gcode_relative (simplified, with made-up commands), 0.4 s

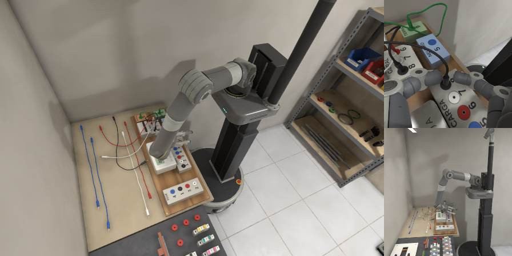R 396 -57 943, -47 -69 -54, -83 56 0, 17, tips 0 -22 158, 30 119 161, 0 19 161, -30 119 162. Base. Camera 702 679 1952, -34 -55 -76, -91 40 11

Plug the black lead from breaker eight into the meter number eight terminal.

G91 G1 X0.0 Y0.0 Z0.0 A0.0 B0.0 C0.0 S1.3
M100 (thumb) 0.0 4.4 -0.1
M100 (index) 0.0 1.7 -1.1
M100 (middle) 0.0 -6.9 -0.3
M100 (ring) 0.0 1.7 -1.4
